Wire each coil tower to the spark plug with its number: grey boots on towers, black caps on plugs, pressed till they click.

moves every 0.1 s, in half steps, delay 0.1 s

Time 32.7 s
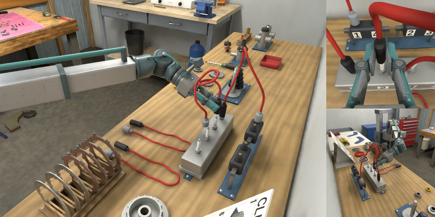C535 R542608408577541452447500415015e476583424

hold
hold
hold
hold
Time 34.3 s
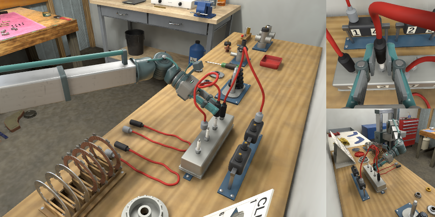C535 R542611408577541452447500415015e476586424

R500532500
R500532500499498502500
R499534502
R497530501
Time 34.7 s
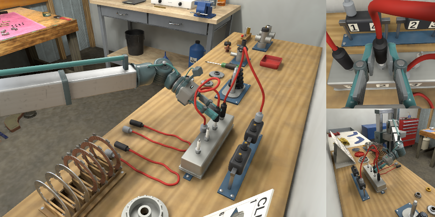C535 R543616408578541452447500415018e477591424

R497530501
R497534501
R497534501
R497540501
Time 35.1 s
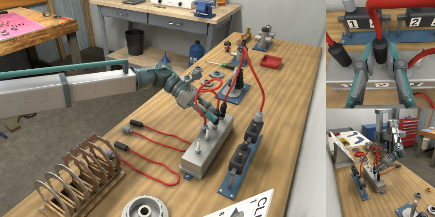C535 R543618408578539452448500415019e476594424

R499546502
hold
hold
R497528501
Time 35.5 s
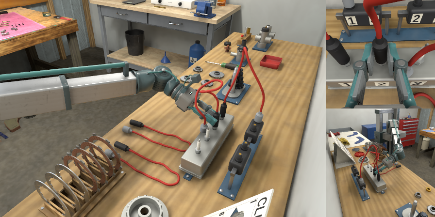C535 R543621408579539452448500415019e476597424

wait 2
R497512501
R497500501
R497496501
hold
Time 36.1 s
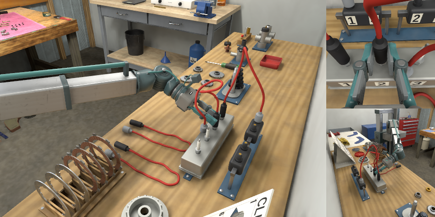C535 R543621408578540452448500415019e476596424

hold
hold
hold
R496498502
R496500502500500500513
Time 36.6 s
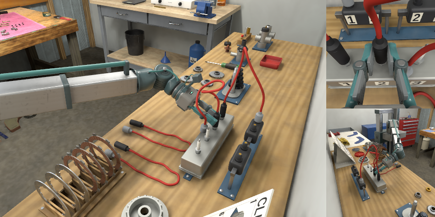C535 R543621408578541452448500415019e477595423

hold
hold
hold
R499500502
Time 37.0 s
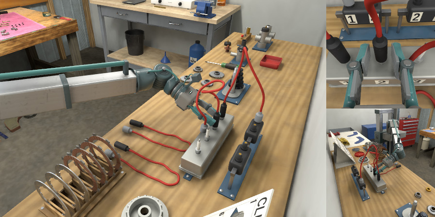C535 R542621408578541452448500415033e476595424

R484492509
R469486518503500499500
R452482518511502502500
R443484513520502506503
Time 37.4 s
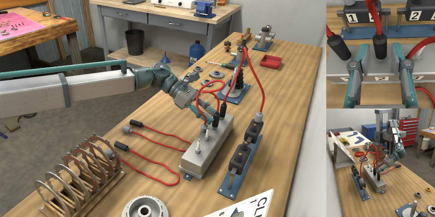C535 R540620410578541452448500415033e475594424

R443488498529502510500
R448496487536502512505
R454500479538502511500
R458504479538502511500
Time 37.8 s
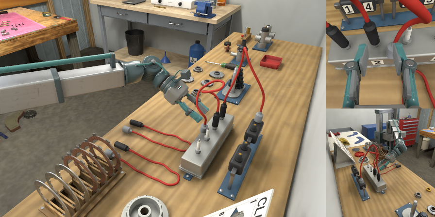C535 R531618410575552459446511416038e467588422

R468502483532502509500
R474502488523500508500
hold
hold
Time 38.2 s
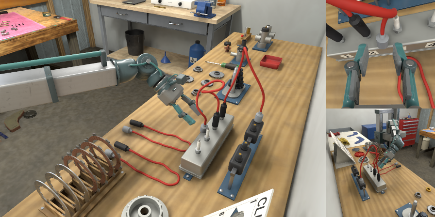C535 R526618407572562468445522420038e463583414

hold
hold
R512510496500504500500
R524522489497506501500
R536532486
